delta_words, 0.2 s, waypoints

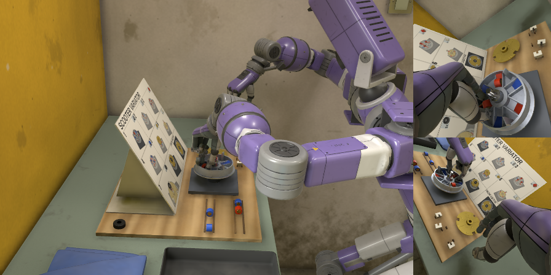R 124 508 1379, 0 100 0, -88 0 -48, 29, tips 15 25 124, 23 69 126, 6 69 125, -10 40 66. L 10 570 1121, -12 99 -7, 47 0 -88, 11, tips 15 -28 124, 15 -65 125, 7 -42 70, -10 -40 64. Base. Camera 657, 1 40 92, 100 -2 0

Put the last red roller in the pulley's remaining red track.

R right 0t500500500m500500500r500501500 L up 13 near 1 tipaway 0 close 1t500500500i500500500m499500502r500500502
